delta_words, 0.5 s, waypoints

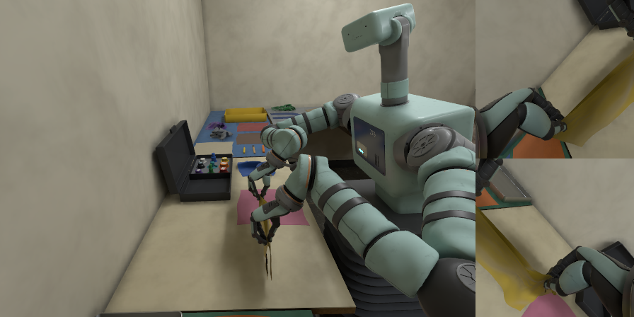R 50 407 679, 1 100 0, -100 1 1, 0, tips 12 32 104, 18 42 105, 3 40 105. L 48 409 485, 1 100 0, 100 -1 -1, 0, tips 14 -29 104, 18 -41 105, 3 -40 105. Base. Camera 548, -2 38 93, 100 4 0

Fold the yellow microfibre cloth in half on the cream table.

R left 35 down 32 away 1 tipright 4t507540474i497474483m501487492 L left 35 down 32 away 1 tipright 5t505460476i497526483m501513492 B500500500
